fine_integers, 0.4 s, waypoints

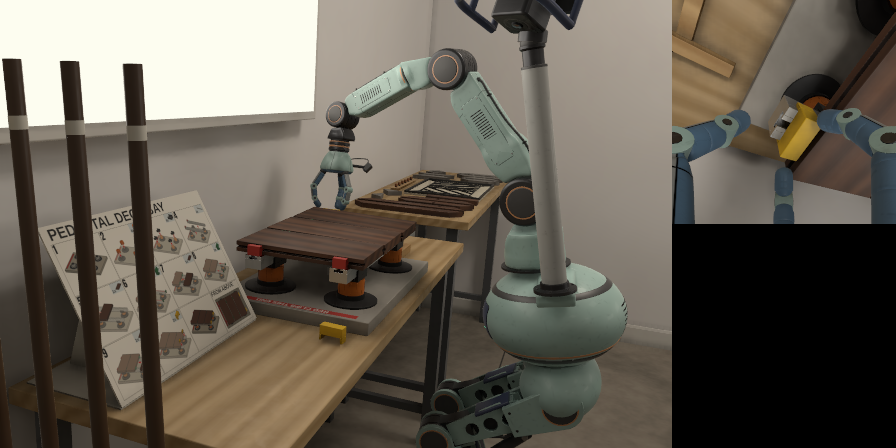R 497 -60 165, 1 18 -98, 2 98 18, 65, tips 0 -41 146, 35 20 147, -35 20 147. Base. Camera -100 1584 499, 33 -92 -22, -94 -34 5
49745,-5982,16479,309,31250,2793,6490,0,-4059,14638,3509,2013,14655,-3497,2003,14676,0,0,0

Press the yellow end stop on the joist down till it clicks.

49749,-5978,14568,309,31252,2788,6514,0,-4034,14631,3532,2014,14653,-3521,2010,14675,6,-6,-2
